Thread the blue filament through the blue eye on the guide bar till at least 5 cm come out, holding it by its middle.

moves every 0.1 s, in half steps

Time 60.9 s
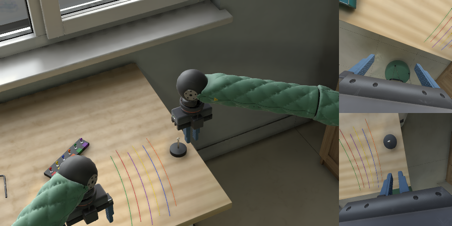C544 R509811540500600500591500541016e635763512 L444798453500600500585500553110e387759341

R417548470501514502500e408526502
R421556471500512500500e411526499
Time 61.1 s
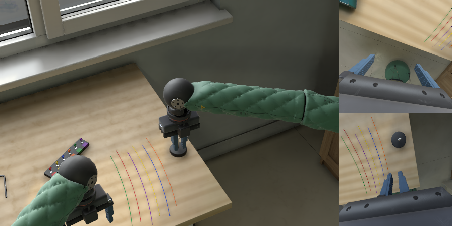C544 R500816537500600500593500536016e626765513 L443798453500600500585500553110e387759341

R428564473500510500500
R440570477501510502500
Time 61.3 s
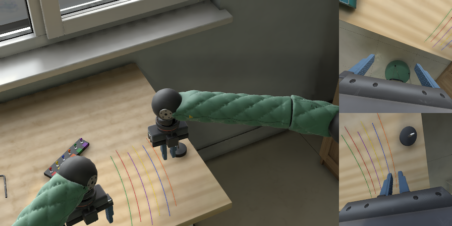C544 R492824534501600500594499533016e619767512 L443798452500600500585500553110e387759341

R455570483501508502500
R473564488
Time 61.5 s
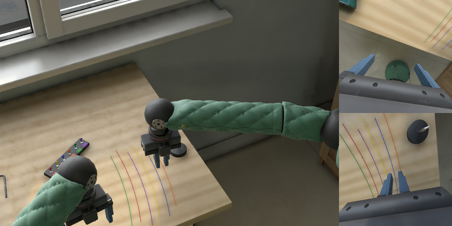C544 R488832533501600500595500530016e614771512 L443798453500600500585500553110e387759341

R485556492
R495536497
